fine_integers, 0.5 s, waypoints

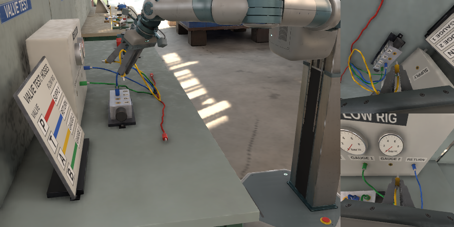R 829 -104 176, 69 -13 -71, -17 -99 1, 14. L 781 169 197, 44 -35 -83, 71 70 7, 15. Base. Camera 805 1400 526, -14 -92 -38, -99 16 -2
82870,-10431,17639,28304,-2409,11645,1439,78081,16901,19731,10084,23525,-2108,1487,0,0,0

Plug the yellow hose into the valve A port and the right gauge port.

89113,-8483,12952,28999,9,12044,0,80417,14635,13001,8195,22412,-3363,4,1,-7,-8
